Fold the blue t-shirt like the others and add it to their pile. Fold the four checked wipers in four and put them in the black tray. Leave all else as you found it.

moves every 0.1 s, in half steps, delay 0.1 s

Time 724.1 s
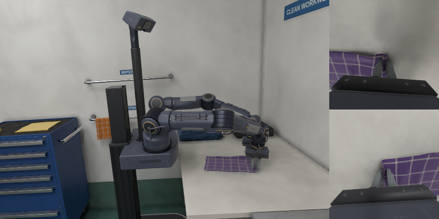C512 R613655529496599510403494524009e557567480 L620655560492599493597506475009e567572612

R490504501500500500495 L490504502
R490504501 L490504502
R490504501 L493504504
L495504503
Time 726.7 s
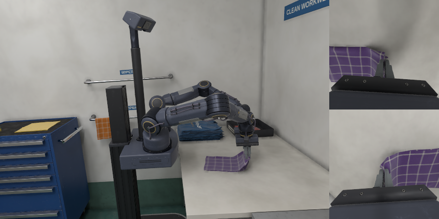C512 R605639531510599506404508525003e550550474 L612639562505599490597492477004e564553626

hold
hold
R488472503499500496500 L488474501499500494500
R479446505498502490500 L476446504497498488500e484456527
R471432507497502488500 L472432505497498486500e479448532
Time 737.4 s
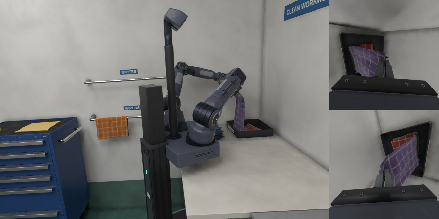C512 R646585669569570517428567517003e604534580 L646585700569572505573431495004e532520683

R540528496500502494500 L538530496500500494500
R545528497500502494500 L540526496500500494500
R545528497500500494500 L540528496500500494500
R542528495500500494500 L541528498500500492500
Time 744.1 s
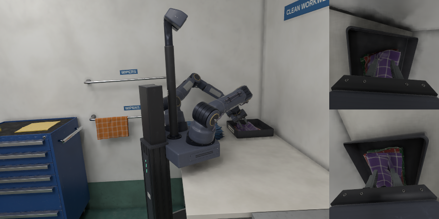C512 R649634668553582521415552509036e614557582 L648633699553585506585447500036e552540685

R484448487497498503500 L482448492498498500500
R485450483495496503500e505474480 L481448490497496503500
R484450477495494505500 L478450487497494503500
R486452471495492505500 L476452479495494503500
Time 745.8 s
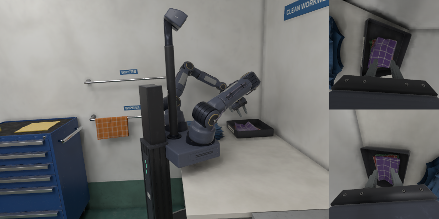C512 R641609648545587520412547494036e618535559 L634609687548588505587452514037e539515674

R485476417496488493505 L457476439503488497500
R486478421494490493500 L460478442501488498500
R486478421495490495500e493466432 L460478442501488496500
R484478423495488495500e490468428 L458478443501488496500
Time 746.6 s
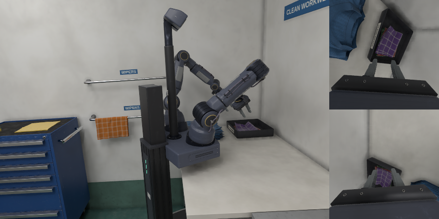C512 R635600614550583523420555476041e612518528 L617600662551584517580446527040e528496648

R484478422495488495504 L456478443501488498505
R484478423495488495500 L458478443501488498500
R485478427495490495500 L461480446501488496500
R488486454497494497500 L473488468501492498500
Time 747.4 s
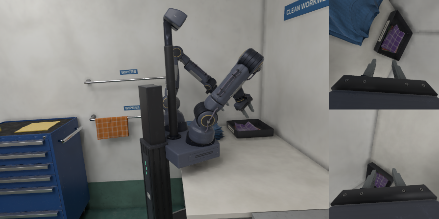C512 R631594594552582525426558466045e598508511 L607594647552582524574443535045e520492639

hold
L498498499
hold
R499498502
hold
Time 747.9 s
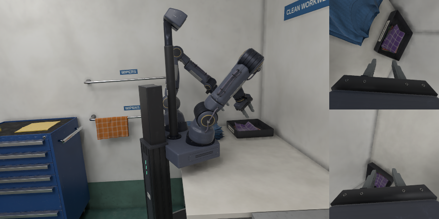C512 R631594593552582524426558466045e598508511 L606594647552582524574443535045e520492639

hold
hold
B499501502
B496505507
B492512515
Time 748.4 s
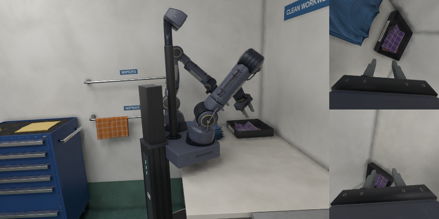C512 R631594594552582525426558465045e597508512 L606594647552582525574443535045e518492639

B487518523
B482524531
B478529539
B475533545
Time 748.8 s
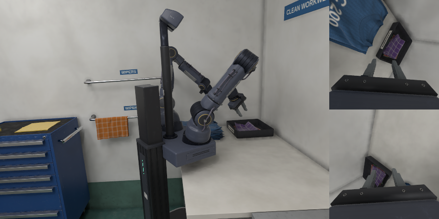C512 R619594608550582529429558460045e591508526 L590594659550582529571443541045e501492645

B471537551
B466543559
B463547564
B461549567
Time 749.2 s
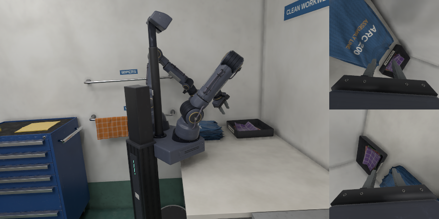C512 R593594634545582536436558449045e577508549 L556594679544582536564443552045e468492652

B458552571
B457553573
B455555576
B454556578
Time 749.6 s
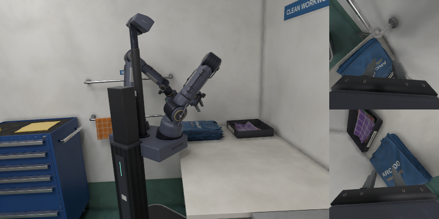C512 R551594661536582545449558436045e553508575 L505594698536582545551443564045e424492652

B454556578
B455556577
B454556578
B456554574
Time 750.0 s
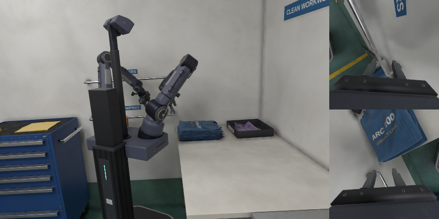C512 R500594680524582552465558426045e523508597 L447594704524582552535443574045e379492641

B459551570
B460550568
B463546563
B467542558
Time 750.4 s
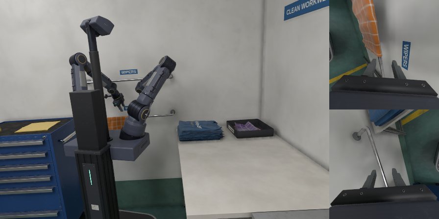C512 R452594686513582556481558421045e492508609 L395594699513582556519443580045e343492624

B470538552
B474534545
B479528538
B483522531
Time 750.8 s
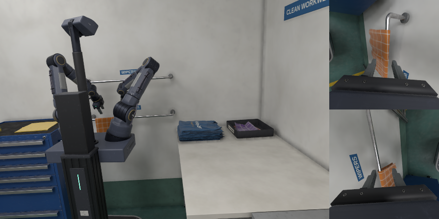C512 R417594683505582557493558419045e470508614 L359594688505582557507443582045e321492608

B488517522
B492511514
B496505507
hold
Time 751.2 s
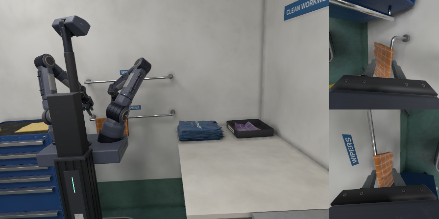C512 R403594681501582558498558418045e463508615 L345594683501582557502443582045e314492601

hold
hold
hold
R501502512498500500500 L502502514498500500500
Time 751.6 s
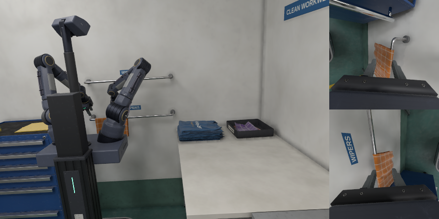C512 R404594682501582558498558418045e463508615 L345594683501582557502443582045e314492601

R506506530494500500500 L504506532496500499500
R508510537494500500500 L507508542494500500500
R507510533494500500500 L506508538494500500500
R506510530494500500500 L504510532494500500500
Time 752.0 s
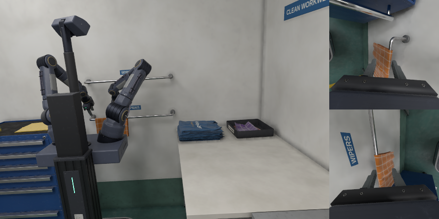C512 R405596688501584554498554416045e464512620 L346596690501584554502446584045e316494609

R506510530494500500497 L504512530494500500500
R506514530494500501497 L504514530494500501500
R505514528494500501500 L503516528494500501500
R503516526494500500500 L503516526494500500500
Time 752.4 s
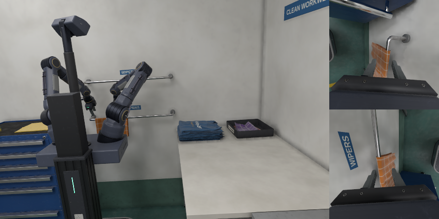C512 R406599695501587550498550413042e464516626 L347599697501587550502450587045e318497617

R503516526494500500500 L502518524494500500497
R503518526494500500500 L502520522494500500500
R504518524494500500500e503530528 L504520522494500500500
R502518522496500499500 L501518520496500499500
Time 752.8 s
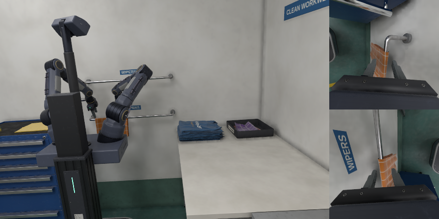C512 R407603701501589545498545411042e464521631 L348603703501589545502455589042e318501624

R502520522494500501500 L501520518494500501500
R499522521492500500500 L500522516492500500500
R501524518490500501500 L500526515490500501500
R499526519490500501500 L499530511490500501500
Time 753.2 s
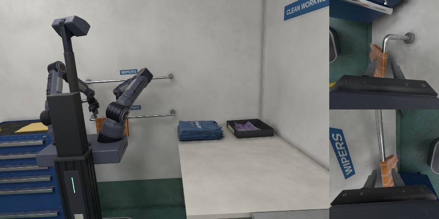C512 R407608706501592540498540408042e463527637 L348608707501592540502460592042e318505631

R500528516490500501500 L500530508490500501500
R500528516494500500500 L499532504494500500500
R500524516 L500530500498500499500
R499514511500500500500 L500520498
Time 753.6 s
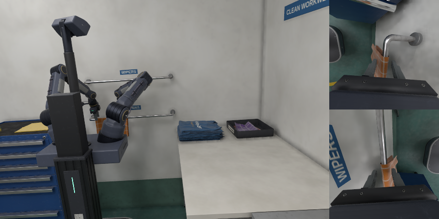C512 R407614710501594534498534406042e462531641 L348614709500594535502465594042e319509635

hold
hold
hold
hold
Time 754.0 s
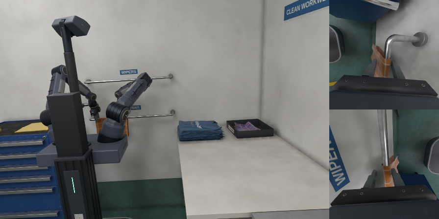C512 R407616711501594534498534406042e462533642 L348617709501594534502466594042e319510637

hold
L497498497
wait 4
R500498500
L499500496
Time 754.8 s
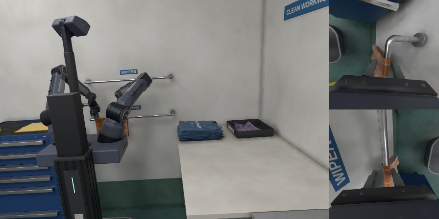C512 R407615711501594534498534406042e462533642 L348617709501594534502466594042e319510637

R500498500 L499500494
hold
R498498500 L499498496
L499500496
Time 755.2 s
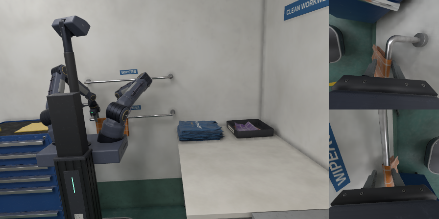C512 R407615712501594534498534406042e462533642 L348617708501594534502466594042e319509636

R500496500 L499500496
R500498500 L499500496
R500500502 L499500496
R499502502 L499502496
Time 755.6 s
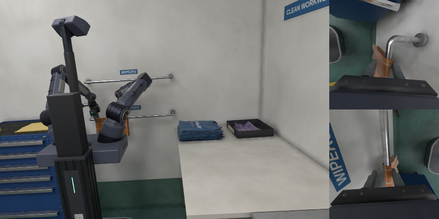C512 R407616712501594534498534406042e461533643 L348617708501594534502466594042e319509636

R499502502
R499502502 L499502496
L499502496
R500500502
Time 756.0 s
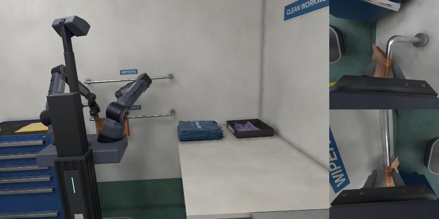C512 R407616712501594534498534406042e461534643 L348617708501594535502465594042e319509636

R500502502 L499502496
R499502502 L499504496
R499502502
L499502496
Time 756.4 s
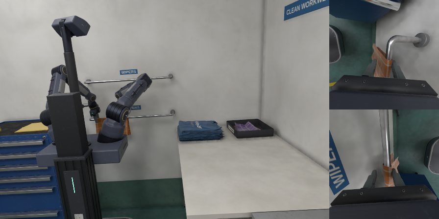C512 R407617713501594534498534406043e461534644 L348618708501594535502465594043e319510637

R500498500
R500498500
hold
hold
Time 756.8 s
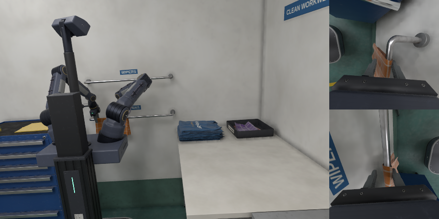C512 R407618713501594534498534406042e461534644 L348618708501594535502465594043e320510637

L499500496
hold
hold
hold
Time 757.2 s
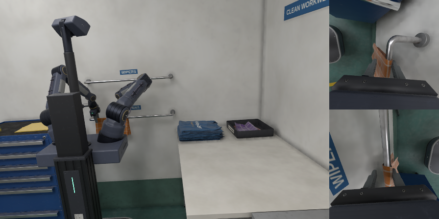C512 R407618713501594534498534406042e461534644 L348618708501594535502465594042e319510637

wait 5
R500494498
hold
R500492498
R500492498
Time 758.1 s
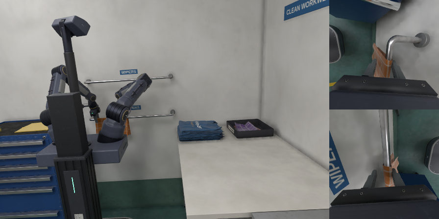C512 R407617713501594534498534406042e461534643 L348618708501594535502465594042e319510637

R500492498
R500492498
R500492498
R500492498
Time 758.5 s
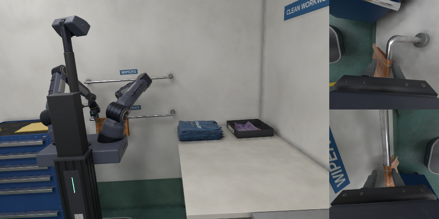C512 R407616712501594534498534406042e461533643 L348618708501594535502465594042e319510637

hold
R498496499
hold
hold
hold
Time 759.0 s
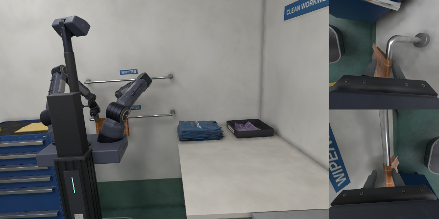C512 R407616712501594534498534406042e461533643 L348618708501594535502465594042e319510637

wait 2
R500498500
R500500500
R500502500
hold
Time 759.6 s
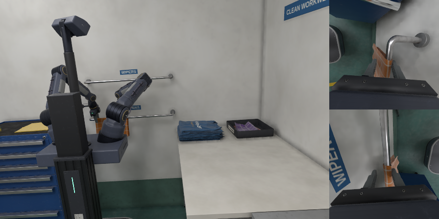C512 R407616712501594534498534406042e461533643 L348618708501594535502465594042e319510637

hold
hold
hold
hold
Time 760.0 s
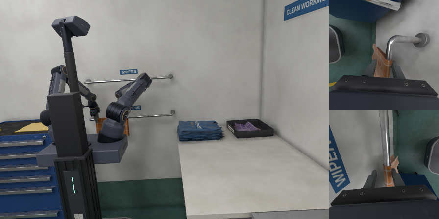C512 R407616712501594534498534406042e461533643 L348618708501594535502465594042e319510637

hold
R500500498500500500493 L500500498500500500494
R499500496 L500498500
R498500492500500500486 L499498504498500500486
R499500490 L500496506
R499500496502500500491 L500496508500500500479
R499500494 L499498502
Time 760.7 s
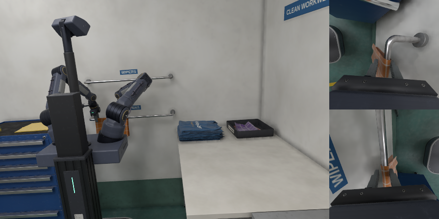C512 R407617710501594533498533406023e462533642 L348617710501594535502465594023e319511638

R500496498502500500490 L500500498500500500490
R500498498502500500490 L500500498500500500490
R500498498502500500490 L500500498500500500490
L500500498500500500490
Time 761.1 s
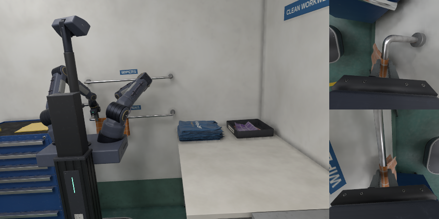C512 R407617710501594534498534406020e461533642 L348617711501594535501465594020e319511638

L500500498500500500490
hold
hold
hold
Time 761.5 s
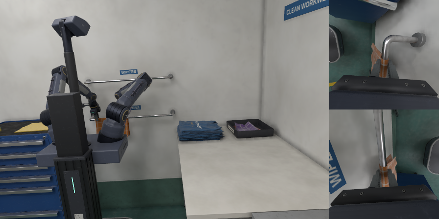C512 R407617710501594534498534406020e461533642 L348617711500594535501465594020e319511638

hold
hold
hold
hold
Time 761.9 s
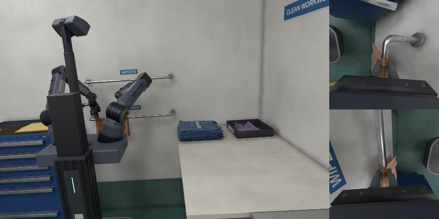C512 R407617710501594534498534406020e461533642 L348617711500594535501465594020e319511638

hold
hold
R500494498 L499498496
R499492496 L499496496
R499488496 L499494496
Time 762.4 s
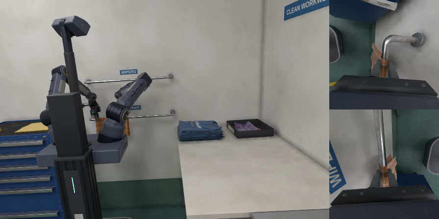C512 R407617710501594534498534406020e462533642 L348617711501594535501465594020e319510637

R499486494 L499492494
R499484494 L499490494
R498482492 L499488494
R498480492 L500486492
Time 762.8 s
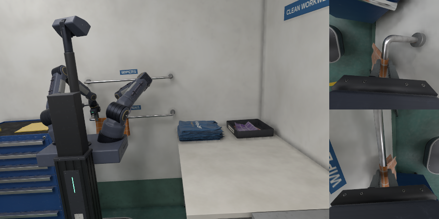C512 R407617710501594534498534406020e462532642 L348617710501594534502466594020e319510637

R498480492 L500486492
R498482492 L500484492
R499482494 L500484492
R499482494 L500484492
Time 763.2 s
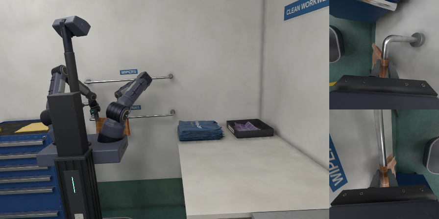C512 R407616709501594534498534406020e462531641 L348616710501594534502466594020e319510636

R498482492 L500482492500500500500
R498480492 L499482490
L500482492
R501496498500500500494 L499496496500500500494
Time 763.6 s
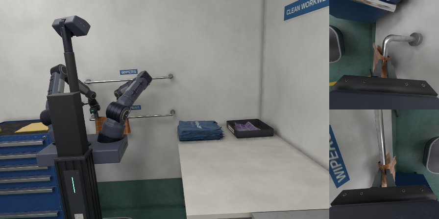C512 R407612708501594534498534406010e462529640 L348613708501594535502465594010e318508635

R500500502500500500495 L499500502500500500495
R500494498500500500495 L500496498500500500495
R499492494500500500495 L499492496
L499492502
